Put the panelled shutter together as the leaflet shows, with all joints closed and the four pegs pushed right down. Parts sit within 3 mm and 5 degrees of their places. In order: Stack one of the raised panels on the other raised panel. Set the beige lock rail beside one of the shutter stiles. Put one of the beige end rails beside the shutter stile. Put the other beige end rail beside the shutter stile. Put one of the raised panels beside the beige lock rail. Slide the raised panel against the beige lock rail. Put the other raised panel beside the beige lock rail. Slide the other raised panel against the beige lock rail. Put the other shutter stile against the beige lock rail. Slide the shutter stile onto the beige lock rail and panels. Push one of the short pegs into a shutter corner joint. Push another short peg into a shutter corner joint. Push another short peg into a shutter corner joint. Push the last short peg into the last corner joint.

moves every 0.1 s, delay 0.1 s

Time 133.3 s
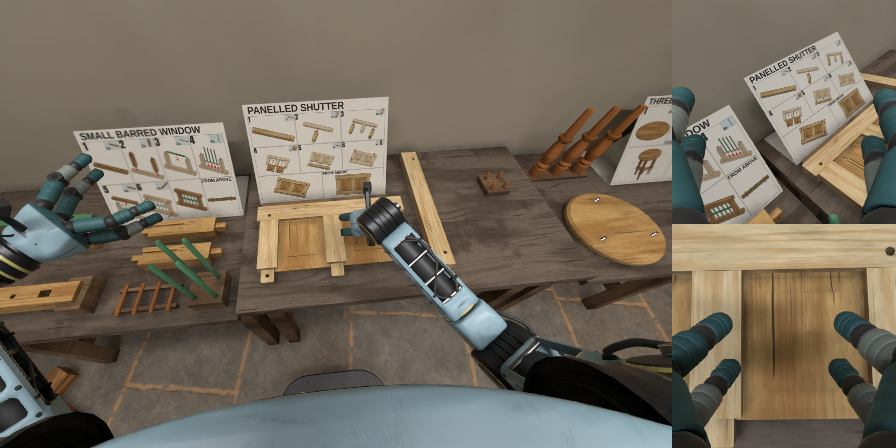C556 R522639347495584555600500508066t519458631i519541631m481541631r481459632e571610259 L413575319553507584581525447112t519566631i519434631m481434631r481566631e422611220

R559499534
R559498534
R559498534
R559499534
R559500534501501500500e519485514
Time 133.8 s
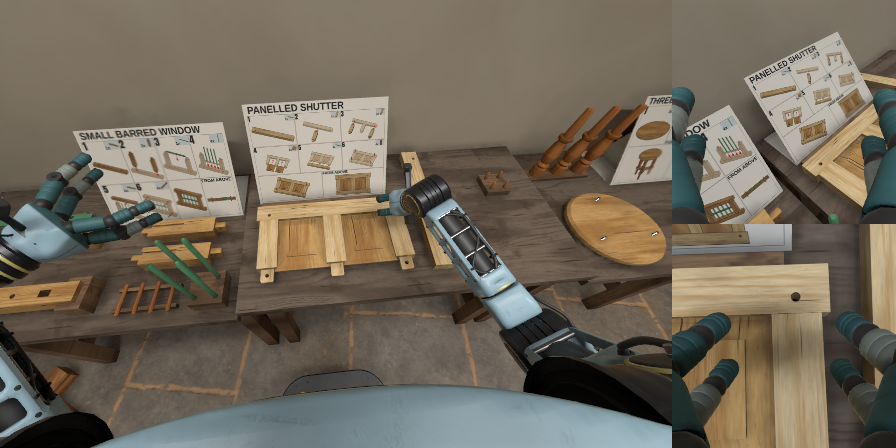C556 R546639361496584555600500507068t519458631i519542631m481542631r481458632e582606263 L413574319553507584581526447112t519566631i519434631m481434631r481566631e422611220

R559501534
R557503533
R552507530501501499500
R537513521
R523515512
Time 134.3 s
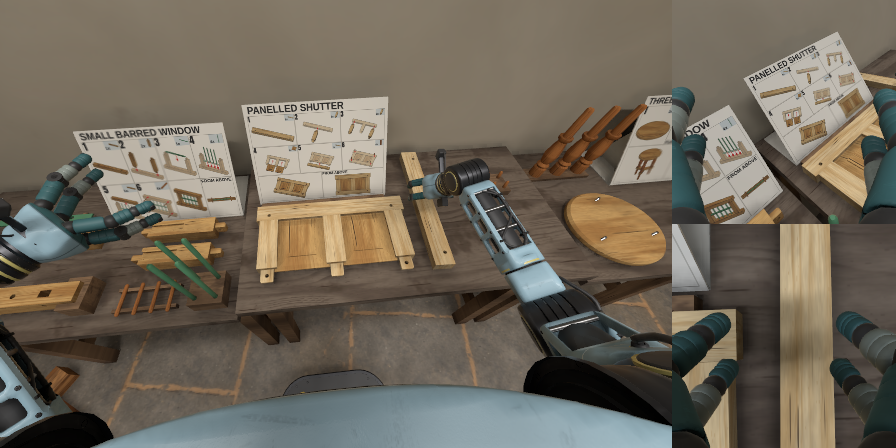C556 R570641375496583555600500506068t519458631i519542631m481542631r481458632e588600270 L413575319553507584581526447112t519566631i519434631m481434631r481566631e422611220

R510511504
hold
hold
hold
R500500499
hold
